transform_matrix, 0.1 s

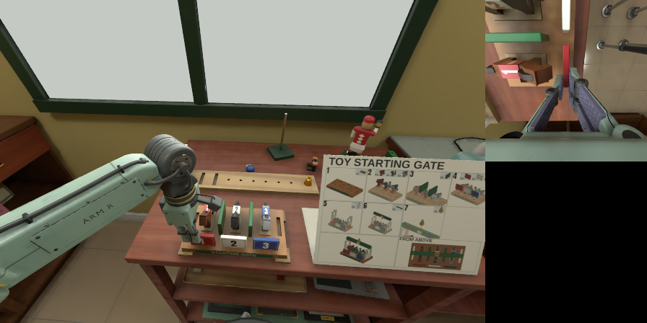R 508 157 71, -1 0 -100, -100 0 1, 8. Base. Camera 242 6 529, 78 6 -62, 8 -100 0
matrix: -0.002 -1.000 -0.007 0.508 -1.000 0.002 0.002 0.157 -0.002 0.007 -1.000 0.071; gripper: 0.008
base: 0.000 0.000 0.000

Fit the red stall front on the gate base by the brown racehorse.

gripper: 0.018
